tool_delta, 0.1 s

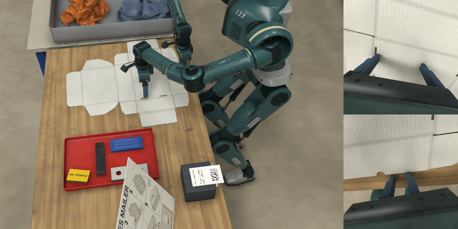R 55 1300 1397, 1 100 0, -29 0 96, 29. L -125 1296 1260, -1 100 -2, -19 2 98, 109. Base. Camera 2112, 0 77 64, 100 0 0

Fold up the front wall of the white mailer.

R506501499497501501501 L496500512504498501501 B500500500
